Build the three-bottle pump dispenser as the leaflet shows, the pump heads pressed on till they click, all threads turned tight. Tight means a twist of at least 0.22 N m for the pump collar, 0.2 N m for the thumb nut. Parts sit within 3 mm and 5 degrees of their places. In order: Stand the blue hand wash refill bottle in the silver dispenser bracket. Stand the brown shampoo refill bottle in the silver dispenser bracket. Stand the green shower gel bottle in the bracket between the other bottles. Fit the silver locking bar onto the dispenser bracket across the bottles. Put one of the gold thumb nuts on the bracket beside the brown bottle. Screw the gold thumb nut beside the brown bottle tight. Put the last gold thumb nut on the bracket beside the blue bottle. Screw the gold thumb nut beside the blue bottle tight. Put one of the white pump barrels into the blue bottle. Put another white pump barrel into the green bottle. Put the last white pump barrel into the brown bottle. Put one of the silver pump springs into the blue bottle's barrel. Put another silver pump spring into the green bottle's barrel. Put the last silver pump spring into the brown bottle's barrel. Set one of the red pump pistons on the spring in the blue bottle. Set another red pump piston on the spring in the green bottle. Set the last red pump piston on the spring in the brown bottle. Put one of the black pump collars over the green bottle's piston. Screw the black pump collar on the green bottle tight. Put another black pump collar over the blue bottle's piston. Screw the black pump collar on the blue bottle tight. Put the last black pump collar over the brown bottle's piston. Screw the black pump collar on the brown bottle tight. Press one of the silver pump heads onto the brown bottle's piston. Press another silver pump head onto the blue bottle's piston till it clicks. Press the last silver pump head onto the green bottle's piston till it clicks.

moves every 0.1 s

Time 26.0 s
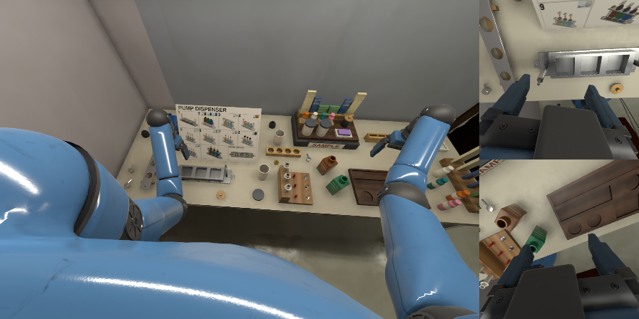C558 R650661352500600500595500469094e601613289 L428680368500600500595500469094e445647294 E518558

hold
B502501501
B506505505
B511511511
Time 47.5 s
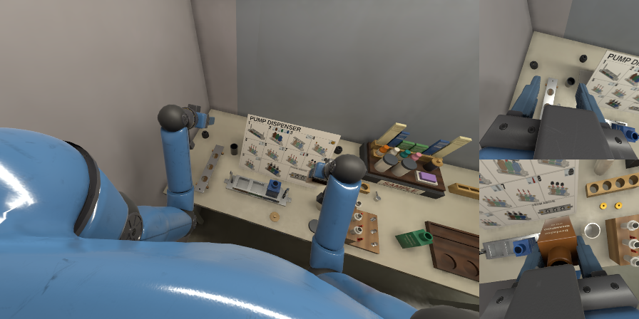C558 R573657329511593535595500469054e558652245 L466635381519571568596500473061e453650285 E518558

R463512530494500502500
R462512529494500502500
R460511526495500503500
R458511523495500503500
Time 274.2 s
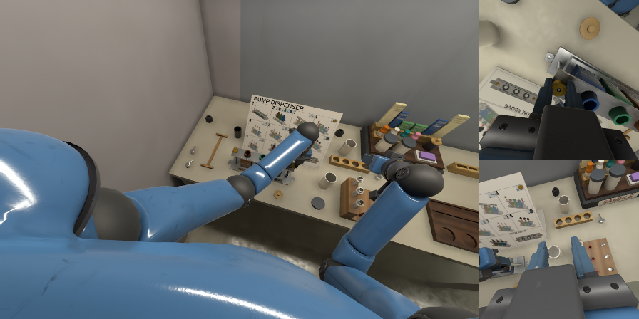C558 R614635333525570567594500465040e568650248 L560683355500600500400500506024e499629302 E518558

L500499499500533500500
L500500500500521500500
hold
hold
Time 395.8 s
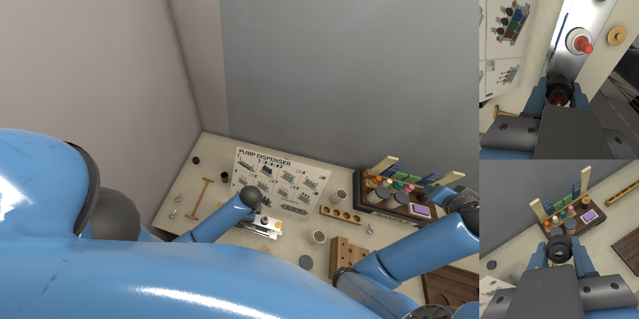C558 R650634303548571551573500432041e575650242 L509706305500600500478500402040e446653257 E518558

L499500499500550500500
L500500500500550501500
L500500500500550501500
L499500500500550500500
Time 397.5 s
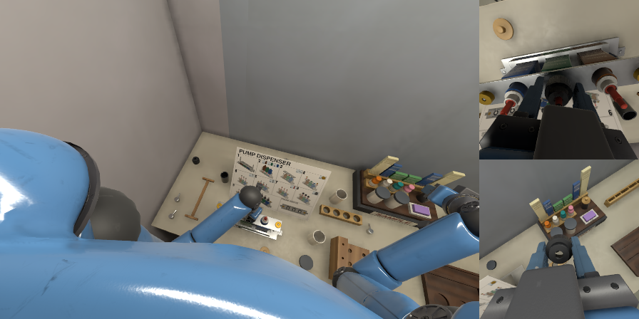C558 R650634303548571551573500432041e575650242 L509706305500600500422500563050e446653257 E518558

L500499500500476500500
L501499500500452500500
L501499500500444500500
L500499500500444500500
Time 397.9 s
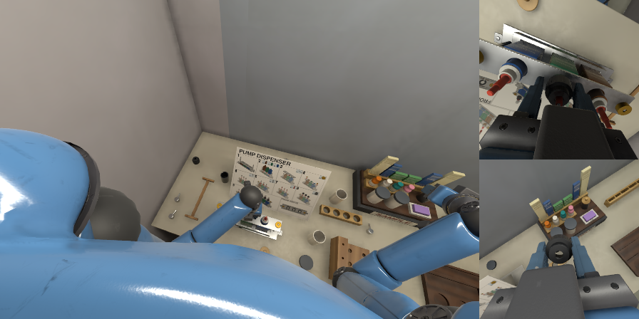C558 R650634303548571551573500432041e575650242 L510706305500600500400500500050e446653257 E518558

L500499500500444500500
L500500499500444500500
L500500499500444500500
L500500500500444500500
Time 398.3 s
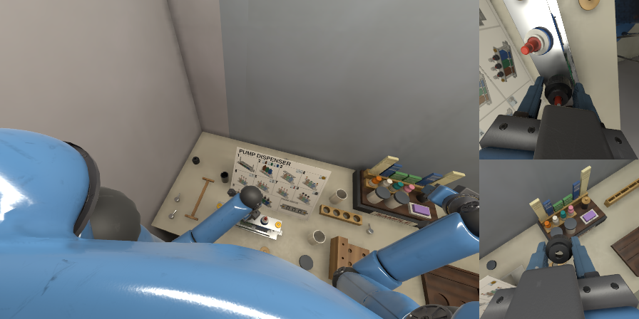C558 R650634303548571551573500432041e575650242 L510706305500600500434500425050e446653257 E518558

L500500500500443500500
L500500500500443500500
L500500500500444500500
L500500500500444500500
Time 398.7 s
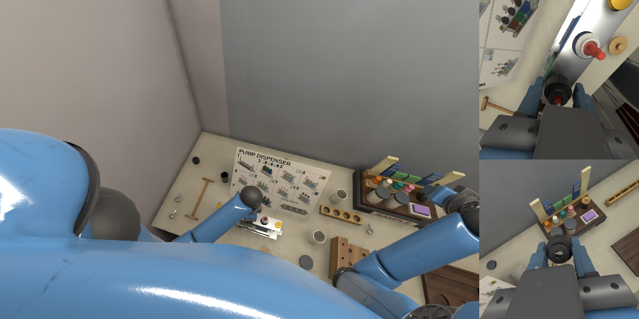C558 R650634303548571551573500432041e575650242 L510706305500600500514500401050e446653257 E518558

L500500500500444500500
L500499500500444499500
L500499500500443499500
L499500500500444500500
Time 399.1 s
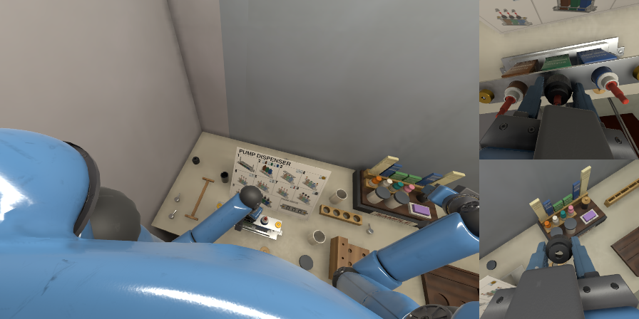C558 R650634303548571551573500432041e575650242 L510706305500600500584500446050e446653257 E518558

L500500500500444500500
L500500500500444500500
L500500500500444500500
L500500500500443500500
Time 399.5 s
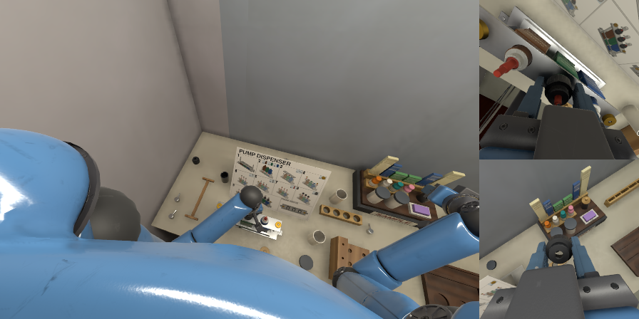C558 R650634303548571551573500432041e575650242 L510706305500600500596500529050e446653257 E518558

L500499500500443499500
L500499499500444499500
L500500499500444500500
L500500500500444500500
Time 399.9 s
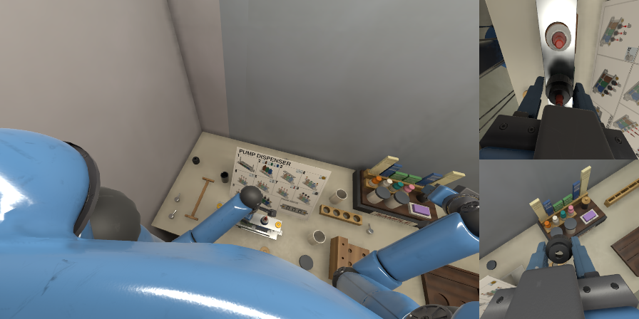C558 R650634303548571551573500432041e575650242 L510706305500600500541500591050e446653257 E518558

L500500500500444500500
L500500500500447500485
L500500500500465500500
L499500500500484500500
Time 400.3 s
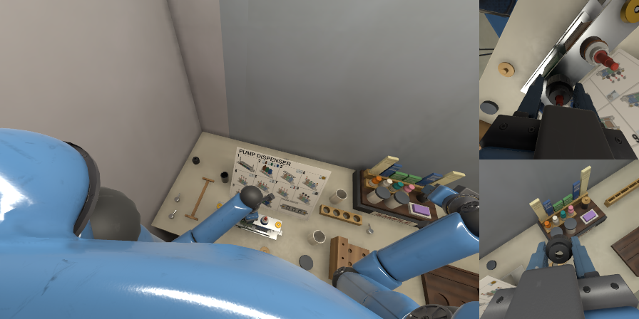C558 R650634303548571551573500432041e575650242 L510706305500600500478500598048e446653257 E518558

hold
L500499500500499500500
hold
L500499500500500500493
L500500500500500500504
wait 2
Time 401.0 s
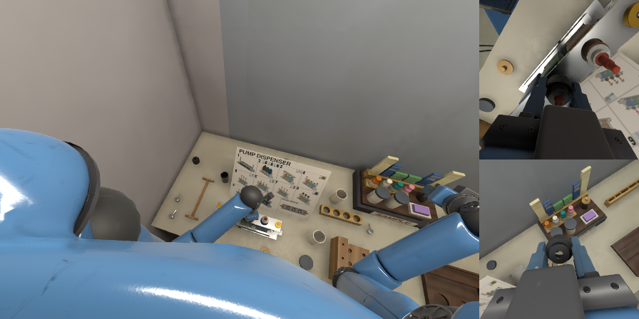C558 R650634303548571551573500432041e575650242 L510706305500600500476500597041e446653257 E518558

L500499500500524500500
L500500500500548500500
L500500499500555500500
L500500499500556500500
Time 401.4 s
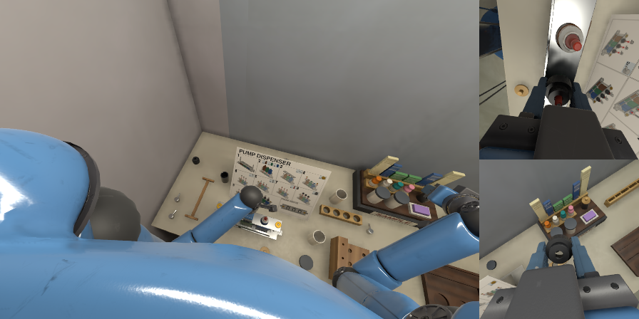C558 R650634303548571551573500432041e575650242 L510706305500600500542500591041e446653257 E518558

L500500500500557500500
L500500500500557500500
L500500500500556500500
L500499500500556500500
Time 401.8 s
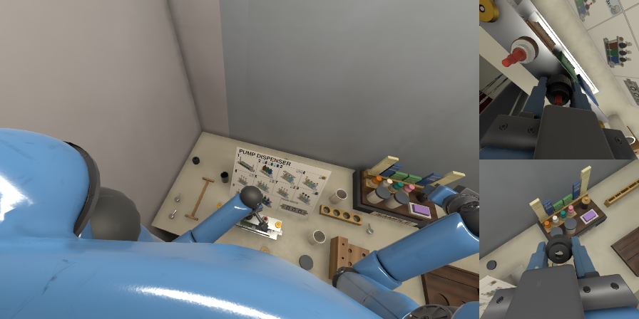C558 R650634303548571551573500432041e575650242 L510706305500600500596500528041e446653257 E518558

L500499500500557500500
L500500500500556500500
L500500500500556500500
L500500500500557500500
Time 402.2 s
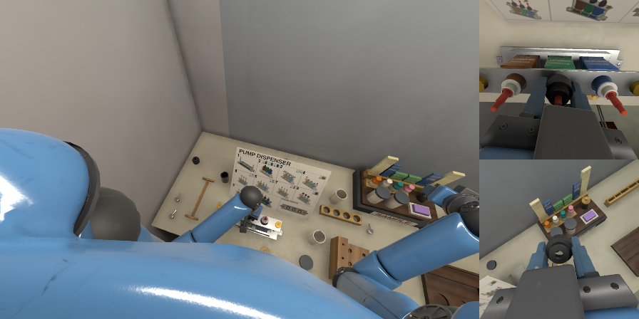C558 R650634303548571551573500432041e575650242 L509706305500600500584500445041e446653257 E518558

L500500499500557500500
L500500499500556500500
L500499500500556500500
L500500500499556500500
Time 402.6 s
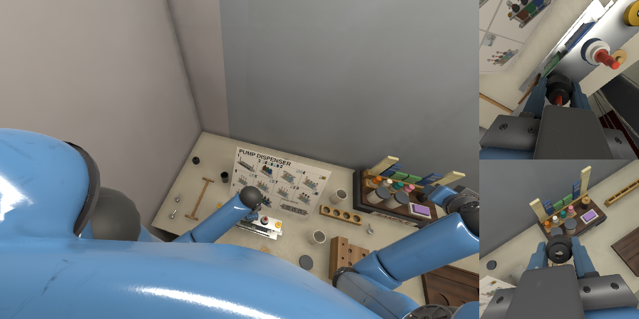C558 R650634303548571551573500432041e575650242 L509706305500600500513500401041e446653256 E518558

L500500499500556500500
L500500499500557500500
L500500499500557500500
L500500499500556501500
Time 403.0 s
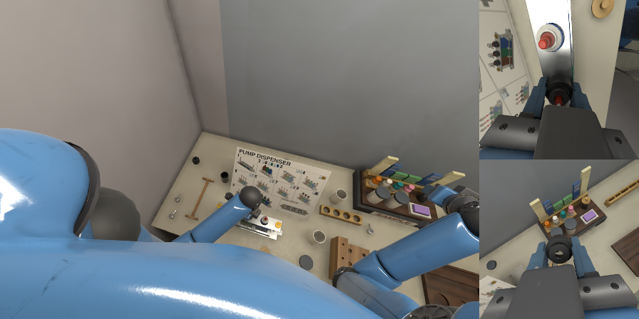C558 R650634303548571551573500432041e575650242 L509706305500600501442501419041e446653256 E518558

L500500499500556501500
L500500500499557500500
L500500500499557500500
L500500499500556500500
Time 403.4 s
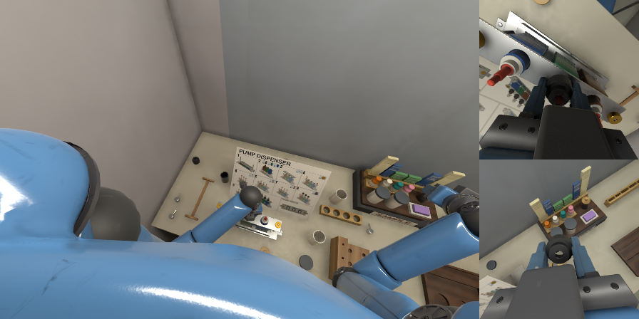C558 R650635303548571551573500432041e575650242 L510706305500600500400500502041e446653257 E518558

L500500499500556500500
L500500499500553500510
L500500500500536500509
L500500500500516500500
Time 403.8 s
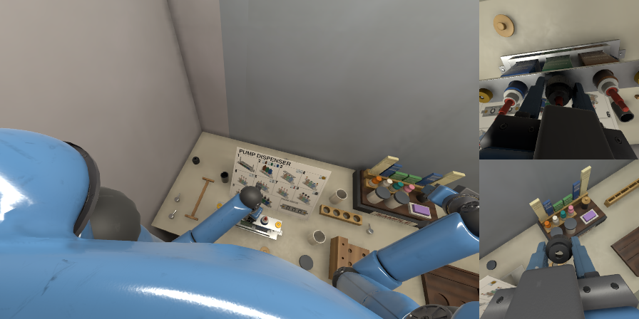C558 R650634303548571551573500432041e575650242 L510707305500600500421500561051e446653257 E518558

L500499500500505500500
hold
hold
hold
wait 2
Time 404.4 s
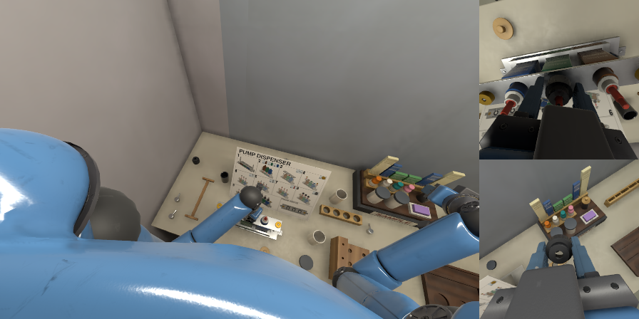C558 R650634303548571551573500432041e575650242 L510706305500600500422500563050e446653257 E518558

L500500500500476500500
L500500500500452500500
L500500500500445500500
L500500499500444500500
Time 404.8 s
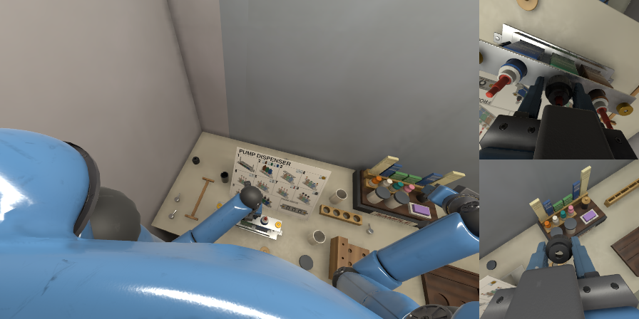C558 R650634303548571551573500432041e575650242 L510706305500600500400500501050e446653257 E518558

L500500499500443500500
L499500500500444500500
L499500500500444499500
L500500500500444499500
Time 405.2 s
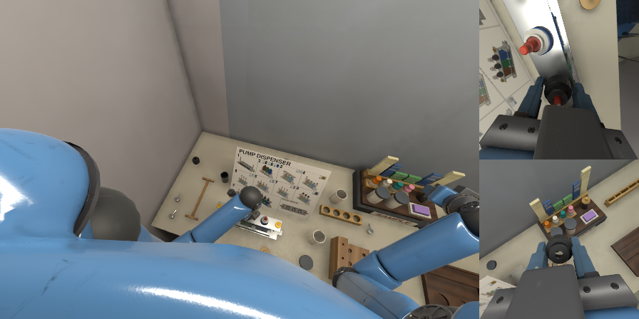C558 R650634303548571551573500432041e575650242 L509707305500600500434501425050e446653257 E518558

L500499500500444500500
L500499500499444500500
L500500500500443500500
L500500500500443500500
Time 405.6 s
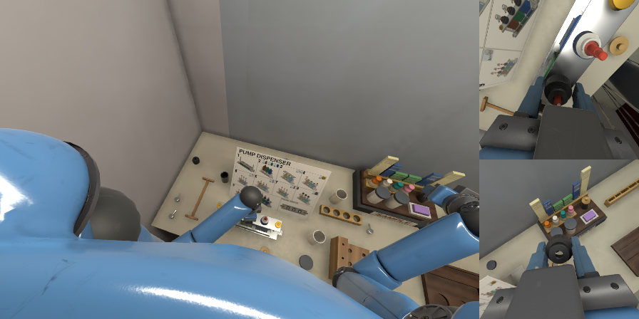C558 R650634303548571551573500432041e575650242 L509706305500600500515500401050e446653257 E518558

L500500500500444500500
L500500500500444500500
L500500500500444500500
L500499500500444499500
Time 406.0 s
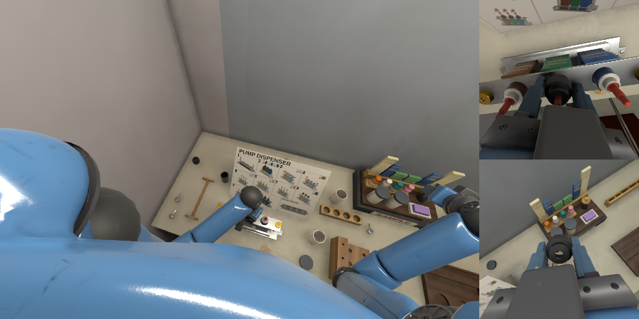C558 R650634303548571551573500432041e575650242 L510707305500600500578501437050e446653257 E518558

L500499500500443499500
L500500499500443500500
L500500499500444500500
L500500500500444500500
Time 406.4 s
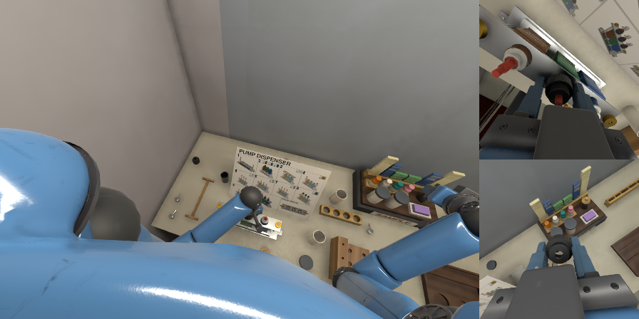C558 R650634303548571551573500432041e575650242 L510706305500600500596500529050e446653257 E518558

L500500500500444500500
L500500500500444499500
L500500500500444499500
L499500500500444500500
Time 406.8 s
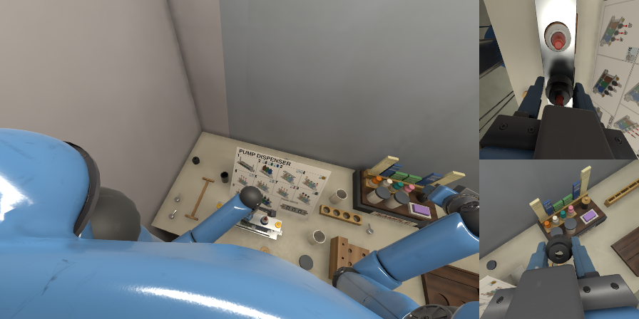C558 R650634303548571551573500432041e575650242 L510707305500600500541500591050e446653257 E518558

L500499500500443500500
L500499500500447500486
L500500500500465500500
L500500500500484500500
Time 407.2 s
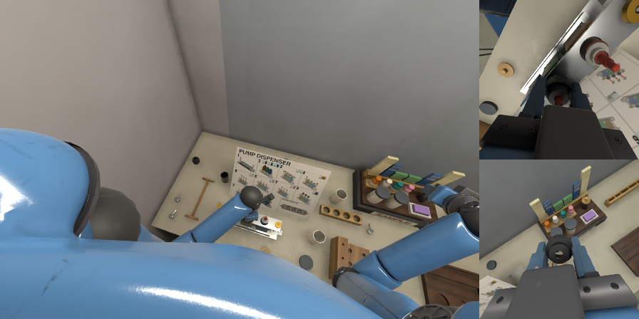C558 R650634303548571551573500432041e575650242 L510706305500600500481500598042e446653257 E518558

L500500500500495500500
hold
L500500500500500500493
hold
L500500500500500500504
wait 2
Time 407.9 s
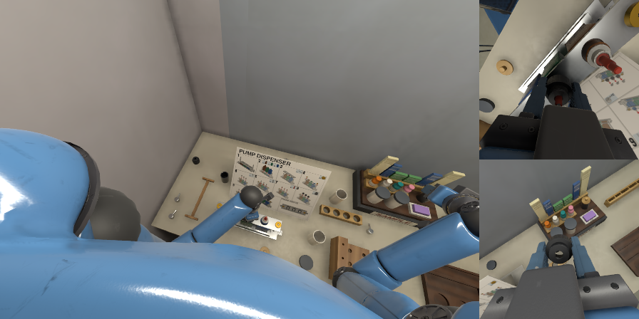C558 R650634303548571551573500432041e575650242 L510706305500600500476500597041e446653257 E518558

L500500499500523500500
L500500499500546500500
L500500500500553500500
L500500500500553500500
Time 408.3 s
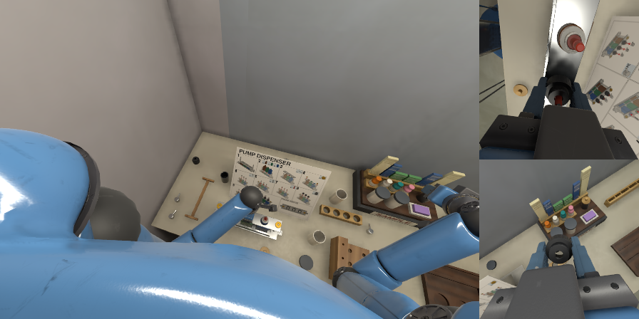C558 R650634303548571551573500432041e575650242 L510707305499600500530500596041e446653257 E518558

L500500500500553500500
L500500500500554500500
L500500500500554500500
L500500500500553500500
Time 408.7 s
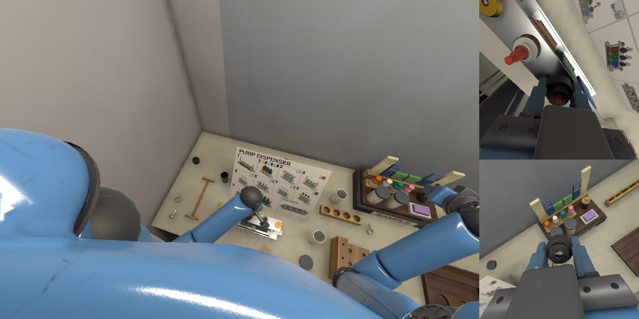C558 R650634303548571551573500432041e575650242 L510707305500600501594500535041e446653257 E518558

L500500500500553500500
L500500499499554500500
L500500499499554500500
L500500500500554500500
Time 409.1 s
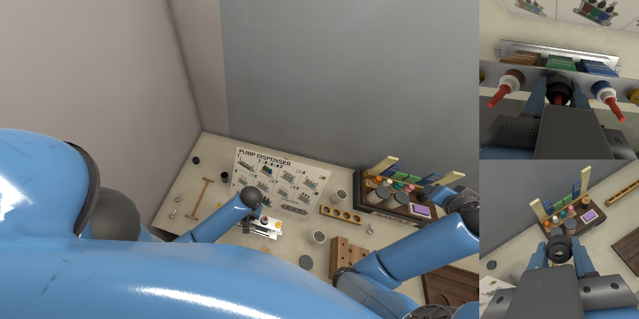C558 R650634303548571551573500432041e575650242 L509707305500600500590500455041e446653257 E518558

L500500500500554500500
L500500500500554500500
L500500499500553500500
L500500499500553500500
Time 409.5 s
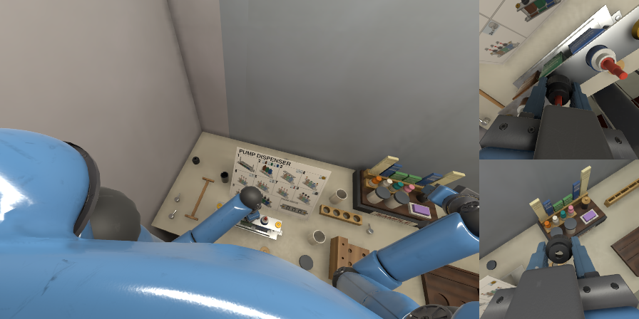C558 R650634303548571551573500432041e575650242 L509707305500600501529501404041e446653257 E518558

L500500500499554500500
L500500500499554500500
L500500499500554500500
L500500499500554500500
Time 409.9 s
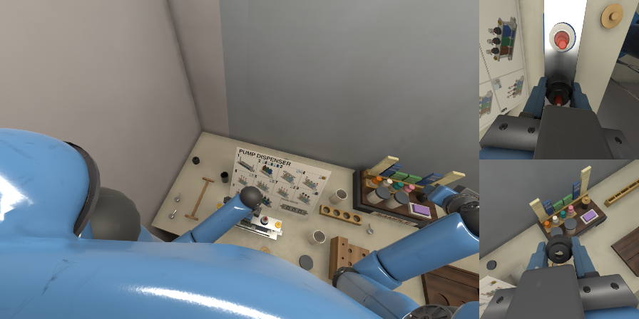C558 R650634303548571551573500432041e575650242 L509707305500600501459500409041e446653257 E518558

L500500499500554500500
L500500499499553500500
L500500499499550500500
L500500499500547500500
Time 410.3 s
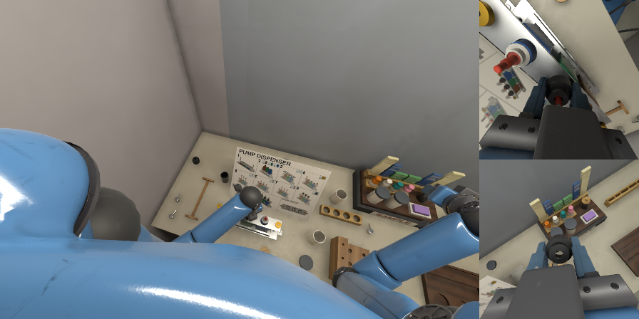C558 R650634303548571551573500432041e575650242 L510707305500600500404500473040e446653257 E518558

L500500500500544500500
L500500500500542500500
L500500500500539500500
L500500500500534500500
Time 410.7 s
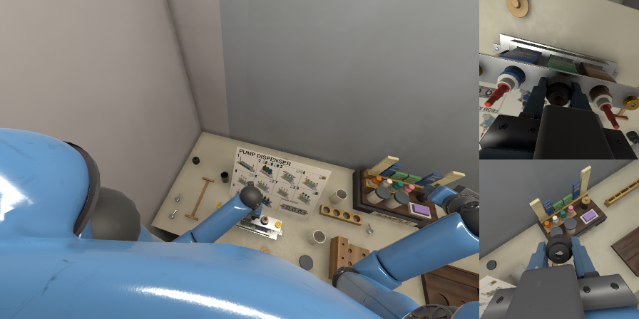C558 R650634303548571551573500432041e576650242 L510707305500600500405500531041e446653257 E518558

L500500500500520500500
L500499499500508500500
hold
hold
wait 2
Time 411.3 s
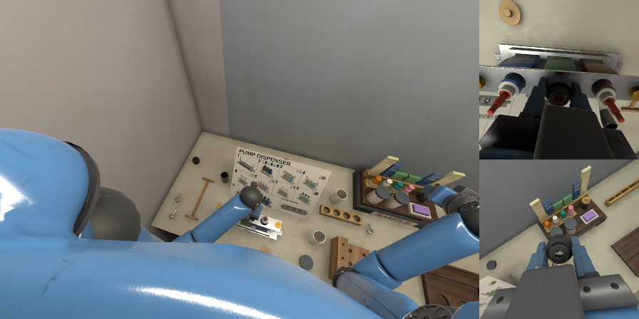C558 R650634303548571551573500432041e575650242 L509707305500600500409500541041e446653257 E518558

L500499500500502500510
hold
hold
hold
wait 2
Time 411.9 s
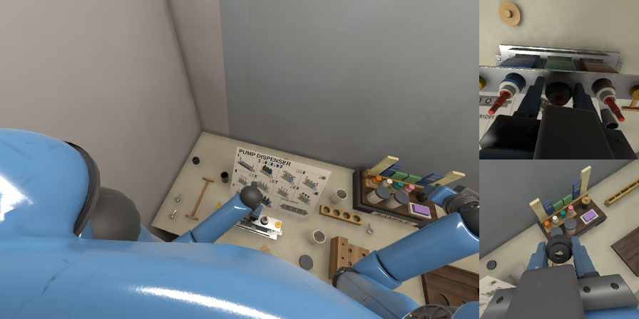C558 R650634303548571551573500432041e575650242 L509707305500600500409500542051e446653257 E518558

R492503502499499500500 L500492500500500500500
R478510505496496500500 L500478500500499500500
R464516509493493500500 L499465502502489499500
R455519512492492501500 L496458506506473498500
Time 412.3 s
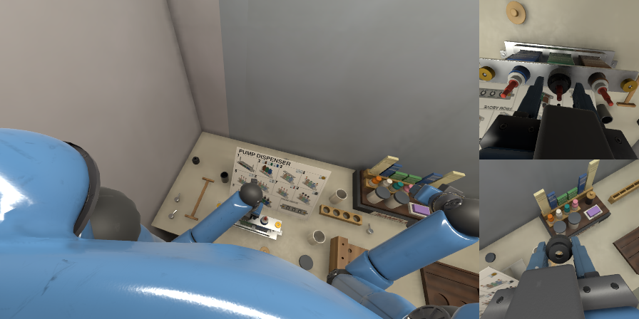C558 R641639305545574550577496437041e570651240 L509698305501600501407500536051e446653257 E518558

R450520513491491501500 L492456512508463496500
R449521513491490502500 L489457519508459494500
R450522513492490502500 L486460526508457492500
R451522512492490502500 L484464530508457491500
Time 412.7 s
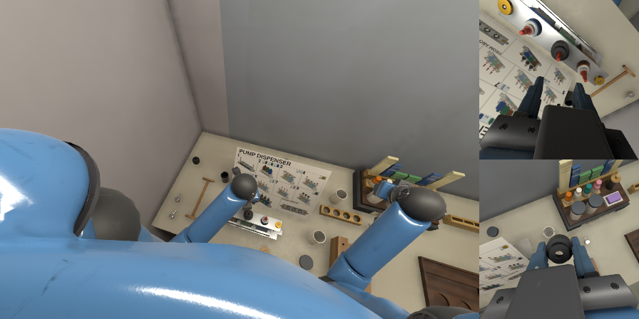C558 R620648311537581545585490449041e561653236 L505679313505599515403508477051e447653257 E518558

R450522510492489502500 L481468533507458490500
R449523508492489503500 L479471536507459488500
R449523505492489503500 L479474538507460486500
R448522502493489503500 L478476539506460485500
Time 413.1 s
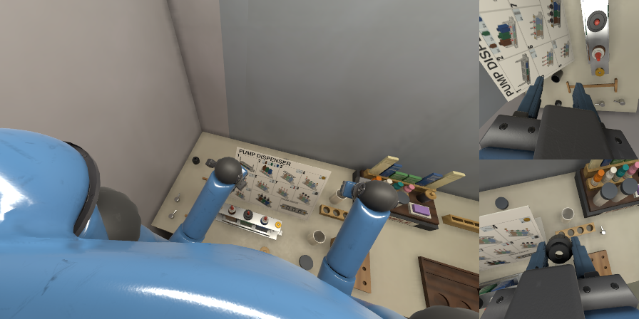C558 R597658314528587540593487465041e556653231 L496666329509595530439529426051e450653258 E518558

R448522500493489503500 L477477539506461484500
R449522497493489503500 L477477539506461482500
R449522494494489503500 L477477539505461480500
R449522491494489504500 L478477539505462479500
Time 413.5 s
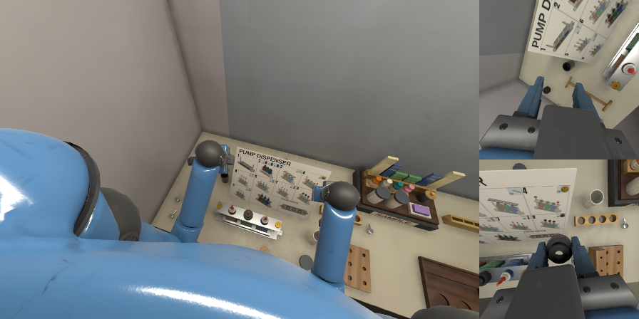C558 R574668313518592534598487482041e555653224 L486656346513589543501544410051e453653263 E518558

R449522489494488504504 L478477539504464478500
R449522487494488504500 L477476539504465477500
R450521485495488504500 L477476539503465475500
R450521485495488505500 L477477539503466473500
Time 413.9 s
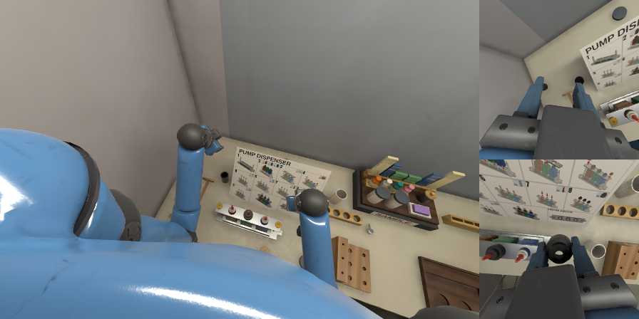C558 R552678307508595529600491501041e557652217 L476646363516581556561536430051e455652273 E518558

R450521485495489505500 L478478537503468474500
R453520486496489504500 L480479534502471475500
R460517488497491504500 L484482528502477479500
R471512491497493504500 L488487519501484484500
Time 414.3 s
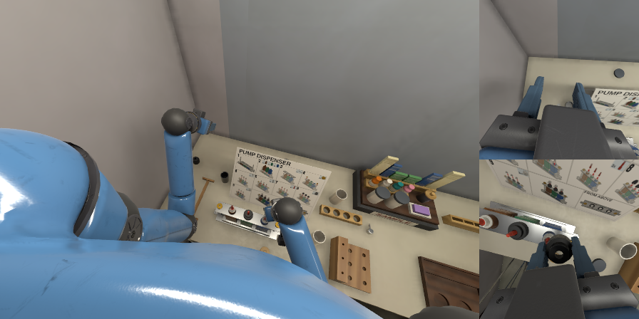C558 R532686301499597523598497517041e560652216 L467637378519573566593508465051e454651283 E518558

R483506495498496503500 L494493510501491491500
R493502498 L498497504501496497500
hold
hold
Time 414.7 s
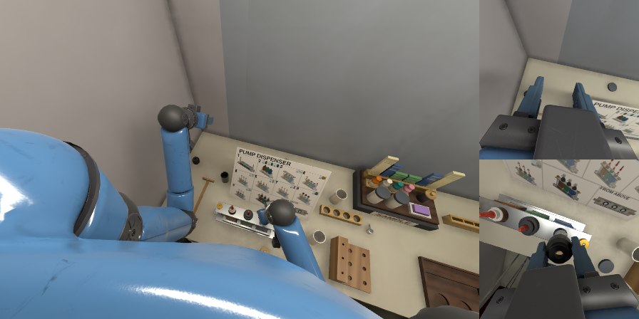C558 R527688300496598521598500521041e561652217 L466635381519571568596500473051e453650285 E518558

hold
R500503501500499500500
R501507501
R501513501
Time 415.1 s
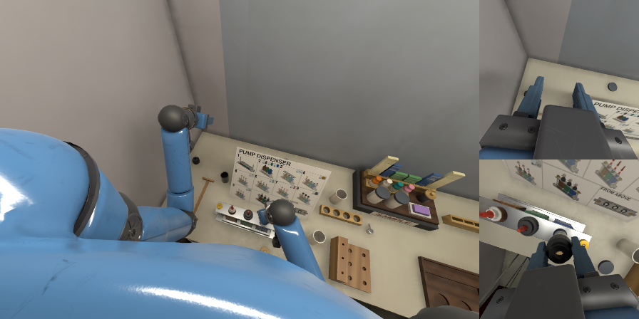C558 R528690300496598521598500521041e561652216 L466635381519571568596500473051e453650285 E518558

R500518500
R500516500
R500513500
R500511500
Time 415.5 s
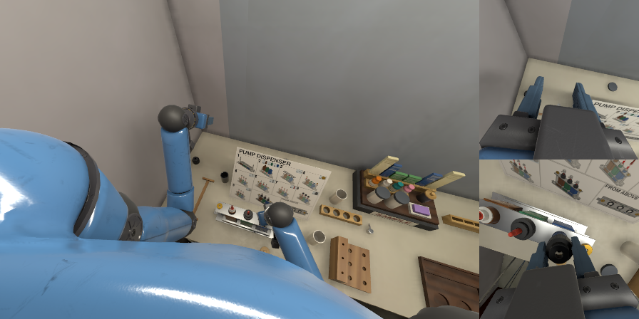C558 R528697300496598521598500521041e561652215 L466635381519571568596500473051e453650285 E518558

R500511499
R500512499
R500513500
R500513500
